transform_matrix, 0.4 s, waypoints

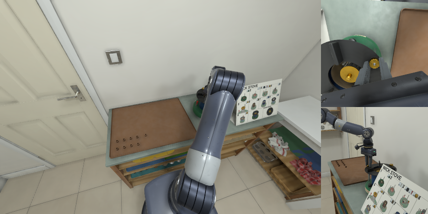R 520 -360 186, -1 0 -100, -32 95 0, 25. Base. Head -16 45. Camera 19 130 747, 68 -19 -71, -27 -96 0
matrix: -0.947 -0.320 -0.009 0.520 -0.320 0.947 0.002 -0.360 0.008 0.005 -1.000 0.186; gripper: 0.025
base: 0.000 0.000 0.000
head: -0.274 0.790

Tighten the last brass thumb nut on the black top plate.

matrix: -0.947 -0.320 -0.010 0.520 -0.320 0.947 0.002 -0.360 0.009 0.006 -1.000 0.187; gripper: 0.050
